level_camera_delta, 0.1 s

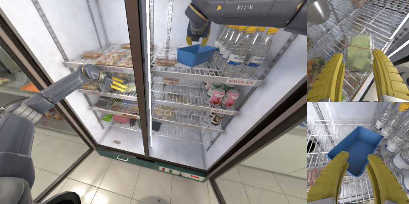R 247 116 660, 35 54 77, 91 0 -42, 47. L -227 410 664, 67 63 39, 50 0 -87, 74. Camera 475, 0 65 76, 100 0 0

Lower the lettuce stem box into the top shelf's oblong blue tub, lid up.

R473496454499500501540 L491497477501509498487
